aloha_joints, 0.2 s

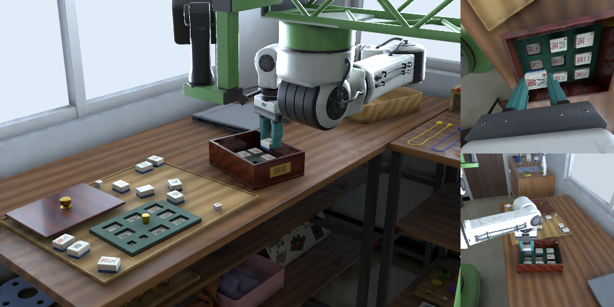R joints 97 90 -93 110 -92 87 -62, 636 -277 107, 0 -1 -100, 96 -27 0, 39. Torso joints 313. Base. Camera -253 926 675, 61 -70 -38, -76 -65 -1
[1.696, 1.566, -1.629, 1.912, -1.602, 1.518, -1.084, 0.41, 0.313, 0.000, 0.000, 0.000]

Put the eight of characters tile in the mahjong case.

[1.694, 1.540, -1.663, 1.908, -1.637, 1.495, -1.083, 0.30, 0.313, 0.000, 0.000, 0.000]
